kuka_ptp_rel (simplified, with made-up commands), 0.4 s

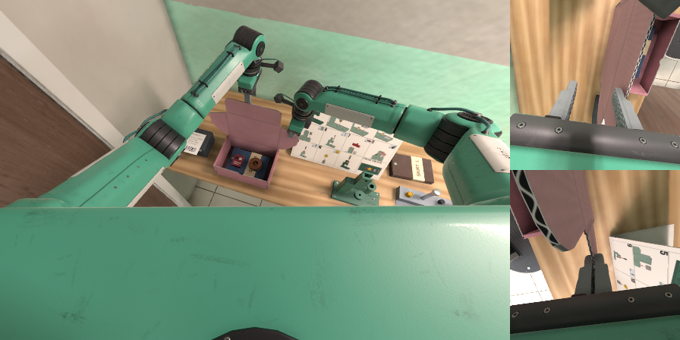R joints 59 32 -85 85 66 -71 -16, 605 -149 1005, 3 9 -100, 94 -34 0, 2. L joints 53 -1 -43 60 33 -101 -71, 698 10 1104, 1 -1 -100, -95 32 -1, 49. Torso joints 927. Base. Camera 119 -2 1696, 43 0 -90, 0 -100 0

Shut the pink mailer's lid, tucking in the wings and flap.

R: PTP_REL {A1 0.16, A2 -0.29, A3 -0.08, A4 -0.43, A5 0.14, A6 -0.36, A7 -0.22}
R: GRIP(3.0)
L: PTP_REL {A1 -5.41, A2 3.87, A3 -0.30, A4 9.29, A5 -0.18, A6 -1.88, A7 2.17}
